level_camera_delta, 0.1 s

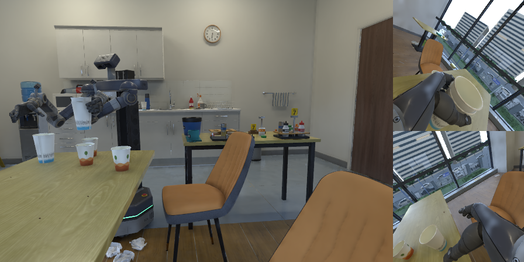R -871 59 1164, 69 52 -51, -60 1 -80, 96, tips 15 -12 123, 21 106 124, 4 106 125, -13 107 122, -28 104 102. L -537 8 1059, -44 26 -86, -89 0 45, 77, tips 15 -1 125, 21 -93 126, 4 -92 125, -12 -91 122, -27 -89 109. Base. Camera 1022, 0 13 99, 100 1 0

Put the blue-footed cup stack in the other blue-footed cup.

L450492494499514501485t500493501i500504501m500503500r500502500l500498499 B500500500
